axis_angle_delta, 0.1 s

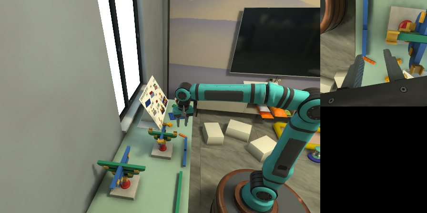R 589 -41 967, 0 0 -100, 90 43 0, 36. Camera 467 758 1639, 25 -79 -56, -95 -30 -2

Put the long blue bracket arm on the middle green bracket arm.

position: -2.2 -0.7 -2.0; rotation: -0.03 -0.01 -1.00 11.3
